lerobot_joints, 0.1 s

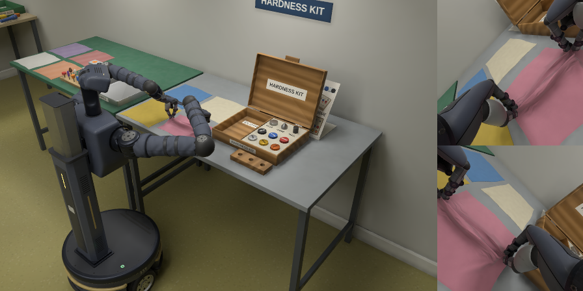R joints 104 66 -89 122 75 -73 49, 502 -238 42, 1 0 -100, 98 18 1, 0, tips 14 34 125, 19 50 125, 7 49 126, -10 42 56, -22 42 51. L joints 111 19 -96 109 72 -76 80, 499 -34 43, 0 0 -100, -97 24 0, 0, tips 15 -36 125, 23 -47 125, 7 -49 126, -10 -43 56, -22 -42 51. Torso joints 447. Base. Camera -839 -1489 1123, 64 54 -55, 64 -77 -1
{"right_j1.pos": 104.1, "right_j2.pos": 66.0, "right_j3.pos": -88.8, "right_j4.pos": 122.1, "right_j5.pos": 74.9, "right_j6.pos": -73.0, "right_j7.pos": 48.7, "right_grip.pos": 0, "right_thumb_x.pos": 13.8, "right_thumb_y.pos": 34.5, "right_thumb_z.pos": 124.9, "right_index_x.pos": 19.4, "right_index_y.pos": 49.6, "right_index_z.pos": 125.3, "right_middle_x.pos": 6.9, "right_middle_y.pos": 49.5, "right_middle_z.pos": 126.1, "right_ring_x.pos": -9.9, "right_ring_y.pos": 42.2, "right_ring_z.pos": 56.2, "right_little_x.pos": -21.8, "right_little_y.pos": 41.8, "right_little_z.pos": 50.8, "left_j1.pos": 110.8, "left_j2.pos": 19.2, "left_j3.pos": -96.0, "left_j4.pos": 108.6, "left_j5.pos": 72.2, "left_j6.pos": -76.0, "left_j7.pos": 80.3, "left_grip.pos": 0, "left_thumb_x.pos": 15.4, "left_thumb_y.pos": -35.5, "left_thumb_z.pos": 125.0, "left_index_x.pos": 22.8, "left_index_y.pos": -46.8, "left_index_z.pos": 124.5, "left_middle_x.pos": 7.5, "left_middle_y.pos": -48.9, "left_middle_z.pos": 126.1, "left_ring_x.pos": -9.8, "left_ring_y.pos": -42.7, "left_ring_z.pos": 55.6, "left_little_x.pos": -21.9, "left_little_y.pos": -41.6, "left_little_z.pos": 50.7, "t1.pos": 446.9, "forward.pos": 0.0, "left.pos": 0.0, "turn_left.pos": 0.0}

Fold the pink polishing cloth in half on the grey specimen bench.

{"right_j1.pos": 104.4, "right_j2.pos": 65.8, "right_j3.pos": -88.6, "right_j4.pos": 122.0, "right_j5.pos": 75.3, "right_j6.pos": -73.4, "right_j7.pos": 48.6, "right_grip.pos": 0, "right_thumb_x.pos": 17.9, "right_thumb_y.pos": 63.3, "right_thumb_z.pos": 112.8, "right_index_x.pos": 19.1, "right_index_y.pos": 35.9, "right_index_z.pos": 119.6, "right_middle_x.pos": 4.4, "right_middle_y.pos": 36.5, "right_middle_z.pos": 118.7, "right_ring_x.pos": -10.0, "right_ring_y.pos": 42.8, "right_ring_z.pos": 55.6, "right_little_x.pos": -21.4, "right_little_y.pos": 41.5, "right_little_z.pos": 51.0, "left_j1.pos": 111.1, "left_j2.pos": 19.1, "left_j3.pos": -95.7, "left_j4.pos": 108.4, "left_j5.pos": 72.6, "left_j6.pos": -76.3, "left_j7.pos": 80.0, "left_grip.pos": 0, "left_thumb_x.pos": 18.2, "left_thumb_y.pos": -65.0, "left_thumb_z.pos": 112.2, "left_index_x.pos": 19.1, "left_index_y.pos": -34.4, "left_index_z.pos": 118.8, "left_middle_x.pos": 4.1, "left_middle_y.pos": -34.7, "left_middle_z.pos": 117.9, "left_ring_x.pos": -10.0, "left_ring_y.pos": -42.8, "left_ring_z.pos": 55.5, "left_little_x.pos": -21.4, "left_little_y.pos": -41.4, "left_little_z.pos": 50.9, "t1.pos": 446.9, "forward.pos": 0.0, "left.pos": 0.0, "turn_left.pos": 0.0}
